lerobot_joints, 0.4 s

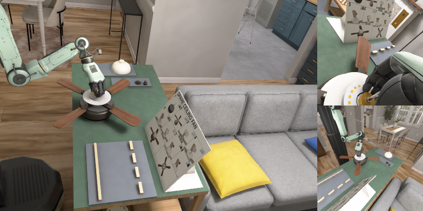R joints -5 2 117 -38 -107 64, 501 -78 143, 0 0 -100, 27 -96 0, 27, tips 20 32 149, 31 78 150, 8 79 150, -14 51 67. Torso joints 784. Base. Camera 172 -1248 1014, 43 68 -60, 89 -42 16
{"j1.pos": -5.5, "j2.pos": 2.0, "j3.pos": 116.6, "j4.pos": -38.2, "j5.pos": -106.6, "j6.pos": 64.3, "grip.pos": 24, "thumb_x.pos": 20.2, "thumb_y.pos": 32.2, "thumb_z.pos": 148.7, "index_x.pos": 31.3, "index_y.pos": 78.3, "index_z.pos": 149.8, "middle_x.pos": 8.3, "middle_y.pos": 78.5, "middle_z.pos": 150.3, "ring_x.pos": -13.6, "ring_y.pos": 51.4, "ring_z.pos": 67.2, "t1.pos": 783.9, "forward.pos": 0.0, "left.pos": 0.0, "turn_left.pos": 0.0}

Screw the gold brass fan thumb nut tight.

{"j1.pos": 1.1, "j2.pos": -5.1, "j3.pos": 124.0, "j4.pos": -24.0, "j5.pos": -89.9, "j6.pos": 36.0, "grip.pos": 39, "thumb_x.pos": 19.5, "thumb_y.pos": 23.8, "thumb_z.pos": 148.7, "index_x.pos": 31.3, "index_y.pos": 85.5, "index_z.pos": 149.8, "middle_x.pos": 8.3, "middle_y.pos": 88.5, "middle_z.pos": 150.2, "ring_x.pos": -13.5, "ring_y.pos": 48.1, "ring_z.pos": 76.3, "t1.pos": 783.8, "forward.pos": 0.1, "left.pos": 0.0, "turn_left.pos": 0.0}
